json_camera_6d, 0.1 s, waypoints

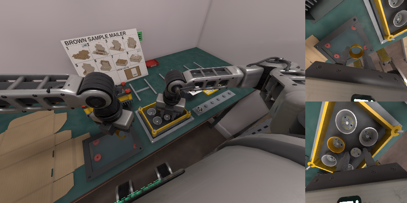R 72 70 491, 0 65 76, 96 21 -18, 42. L -115 111 376, 0 64 77, 96 21 -17, 40. Base. Head -23 50. Camera 462, 0 -64 -77
{"right": {"position": [0.072, 0.070, 0.491], "rotation": [0.279, -0.733, 0.621, 0.960, 0.214, -0.179], "gripper": 0.042}, "left": {"position": [-0.115, 0.111, 0.376], "rotation": [0.270, -0.737, 0.619, 0.963, 0.207, -0.174], "gripper": 0.040}, "base": [0.000, 0.000, 0.000], "head": [-0.396, 0.871]}

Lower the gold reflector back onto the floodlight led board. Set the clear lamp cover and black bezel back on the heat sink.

{"right": {"position": [0.072, 0.057, 0.476], "rotation": [0.283, -0.732, 0.620, 0.959, 0.216, -0.183], "gripper": 0.042}, "left": {"position": [-0.115, 0.111, 0.376], "rotation": [0.277, -0.733, 0.621, 0.961, 0.211, -0.179], "gripper": 0.039}, "base": [0.000, 0.000, 0.000], "head": [-0.386, 0.870]}
